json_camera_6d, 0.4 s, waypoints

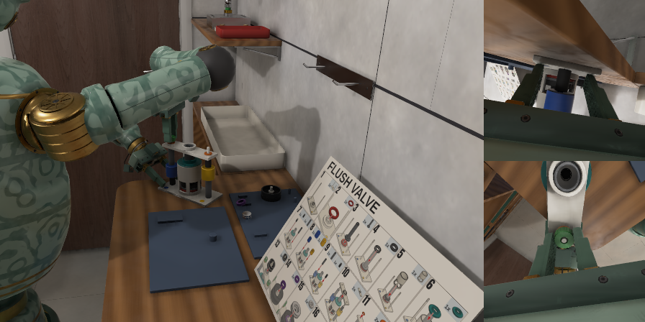R -205 -72 1212, -3 91 41, -30 38 -87, 24. L -221 54 1275, 70 68 -22, 55 -32 77, 55. Base. Camera 594, 3 -91 -40
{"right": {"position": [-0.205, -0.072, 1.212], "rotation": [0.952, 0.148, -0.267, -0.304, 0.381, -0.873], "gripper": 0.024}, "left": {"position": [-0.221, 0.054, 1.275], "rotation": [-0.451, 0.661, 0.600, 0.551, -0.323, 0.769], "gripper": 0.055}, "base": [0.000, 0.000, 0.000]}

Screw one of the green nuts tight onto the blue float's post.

{"right": {"position": [-0.204, -0.071, 1.213], "rotation": [0.396, 0.381, -0.836, -0.918, 0.138, -0.372], "gripper": 0.013}, "left": {"position": [-0.222, 0.063, 1.280], "rotation": [-0.468, 0.645, 0.603, 0.551, -0.321, 0.771], "gripper": 0.055}, "base": [0.000, 0.000, 0.000]}
